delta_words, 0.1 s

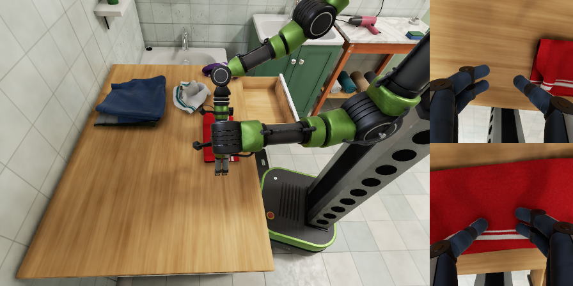R 43 695 615, 0 100 3, -5 -3 100, 37, tips 0 -27 145, 12 27 146, -12 26 146. L 37 622 403, 0 100 0, -6 0 100, 32, tips 0 25 146, 12 -24 147, -12 -24 147. Base. Camera 1564, 3 78 62, 100 -3 0

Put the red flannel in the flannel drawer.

R down 2 open 1t500500500i500500500m500500500 L right 0 open 1t500500500i500500500m500500500 B500500500
